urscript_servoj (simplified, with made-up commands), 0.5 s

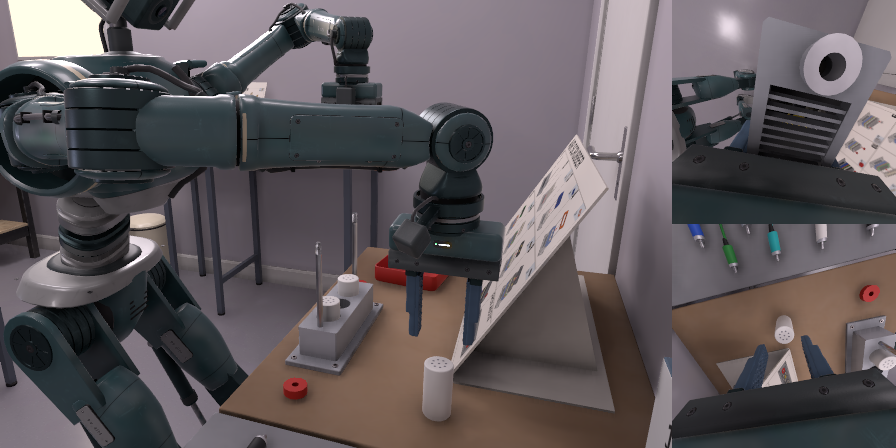R joints 98 41 -102 67 -80 85 123, 576 -299 113, 0 4 -100, -99 14 0, 47. L joints 139 46 -123 115 -58 82 138, 383 199 232, -1 0 -100, 99 -15 -1, 56. Torso joints 354. Base. Camera 573 -824 393, -20 93 -30, 98 21 -1
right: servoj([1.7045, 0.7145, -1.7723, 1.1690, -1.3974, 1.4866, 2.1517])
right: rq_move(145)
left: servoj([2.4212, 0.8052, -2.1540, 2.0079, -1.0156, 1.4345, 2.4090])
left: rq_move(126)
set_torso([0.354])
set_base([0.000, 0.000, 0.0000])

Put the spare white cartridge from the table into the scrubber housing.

right: servoj([1.6809, 0.7186, -1.7770, 1.1752, -1.4087, 1.4592, 2.1536])
left: servoj([2.4236, 0.8044, -2.1522, 2.0069, -1.0130, 1.4376, 2.4092])
left: rq_move(157)
